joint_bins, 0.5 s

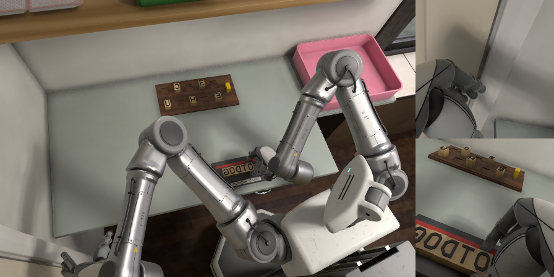R joints 123 22 -90 136 -112 81 -17, 347 69 46, 6 33 -94, 98 -18 0, 18, tips 15 26 134, 17 73 135, 7 48 68, -11 47 60. L joints 109 42 80 125 -66 -97 -29, 268 654 236, 74 4 -67, 13 -99 8, 104, tips 9 10 133, 25 -112 135, 6 -113 135, -11 -113 131. Torso joints 603. Base. Camera 69 463 1137, 37 -24 -90, -41 -91 7

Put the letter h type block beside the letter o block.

134 137 135 127 139 126 118 66 127 123 128 128 135 128 128 128 134 128 127 134 128 128 128 128 128 128 128 255 128 128 128 128 128 128 128 128 128 128 128 128 128 128 128 128
